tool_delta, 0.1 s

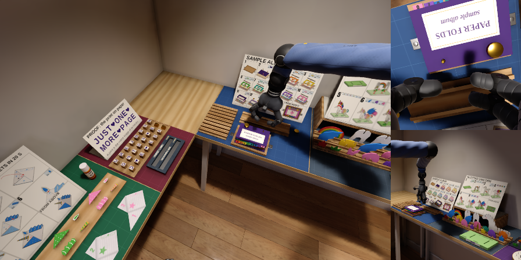R 354 716 684, 1 100 -1, -75 1 66, 37, tips 0 -30 158, 15 29 160, -15 29 160. Base. Camera 1587, 0 75 66, 100 0 0

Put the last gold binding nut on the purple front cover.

R475475504501499459501t500499500i500500500m500500500 B500500500
